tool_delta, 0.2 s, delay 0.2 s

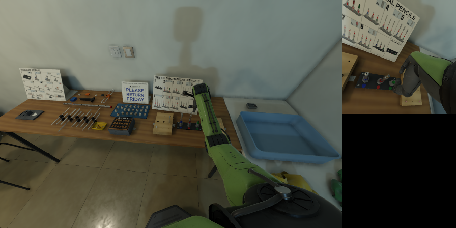R 169 548 576, -7 98 -16, 43 18 89, 9, tips 18 30 106, 18 63 108, 6 44 74, -10 40 66. Base. Head -17 45. Camera 737, 0 71 70, 100 0 0

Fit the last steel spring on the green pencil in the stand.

R507496501500499496499t500501500i500500500m500500500r500500500 B500500499
